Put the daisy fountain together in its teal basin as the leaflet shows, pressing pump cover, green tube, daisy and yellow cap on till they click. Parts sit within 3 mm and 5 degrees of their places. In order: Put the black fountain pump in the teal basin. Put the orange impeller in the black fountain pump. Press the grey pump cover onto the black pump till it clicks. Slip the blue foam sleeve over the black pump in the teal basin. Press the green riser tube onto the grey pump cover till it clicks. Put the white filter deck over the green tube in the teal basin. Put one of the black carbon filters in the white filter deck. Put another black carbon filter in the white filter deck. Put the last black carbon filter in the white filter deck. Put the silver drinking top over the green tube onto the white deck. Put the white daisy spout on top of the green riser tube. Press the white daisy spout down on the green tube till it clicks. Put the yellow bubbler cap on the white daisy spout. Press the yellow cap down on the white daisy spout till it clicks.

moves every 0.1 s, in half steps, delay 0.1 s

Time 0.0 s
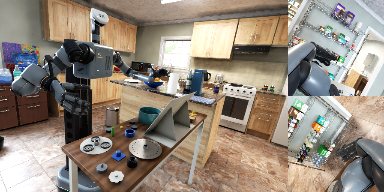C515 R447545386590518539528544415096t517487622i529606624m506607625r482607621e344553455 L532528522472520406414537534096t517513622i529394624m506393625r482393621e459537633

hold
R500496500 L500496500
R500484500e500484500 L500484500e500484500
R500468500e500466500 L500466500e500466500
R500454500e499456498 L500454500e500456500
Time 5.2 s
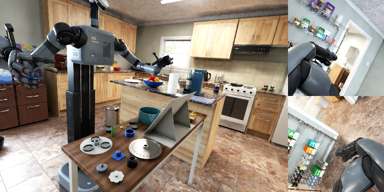C515 R411521378597518516507545411096t517487622i529606623m506607625r482607621e328529470 L530506490459523412422542547096t517513622i529394623m506393625r482393621e479516615

L559552537513452473500
L568568555522444469500
L571582577533438470500
L567596601543436475500e418536505
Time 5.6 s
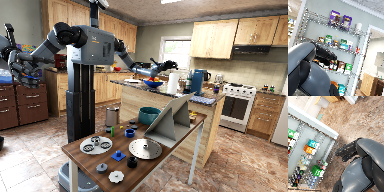C515 R411521378597518516507545411096t517487622i529606623m506607625r482607621e328529470 L545519500501539408420555523096t517513622i529394623m506393625r482393621e466526615

L557606623553438480500e411532503
L539612641561442488500e408528498
L520610655566446497500e408522493
L500606658568452505500e412516492
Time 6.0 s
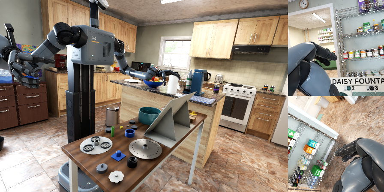C515 R411521378597518516507545411096t517487622i529606623m506607625r482607621e328529470 L558544529543569441420559511096t517513622i529394623m506393625r482393621e446532615

L484594651564460513500e422510491
L471576629554470515500e435504492
L468558605542478515500e448502492
L474538574529484512500e465500494
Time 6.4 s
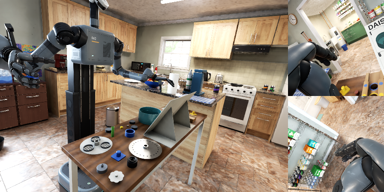C515 R411521378597518516507545411096t517487622i529606623m506607625r482607621e328529470 L554563562546588489413547512096t517513622i529394623m506393625r482393621e431533614

L484520538517492508500e482500497
hold
hold
hold
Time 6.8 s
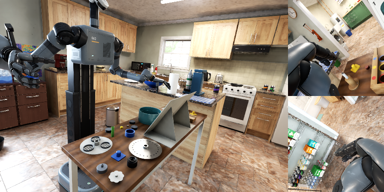C515 R411521378597518516507545411096t517487622i529606623m506607625r482607621e328529470 L551567570542591501410542512096t517513622i529394623m506393625r482393621e429533613

L500500500
hold
Lr500504501
Lr502523499
Lr505557482
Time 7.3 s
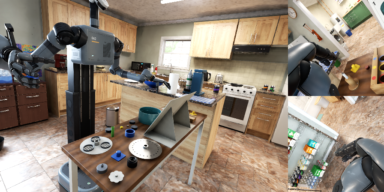C515 R411521378597518516507545411096t517487622i529606623m506607625r482607621e328529470 L551567570542591501410542512096t517513622i529394623m506393625r483402622e429533613

Lr504558457
Lr502536452
hold
Lr500502489
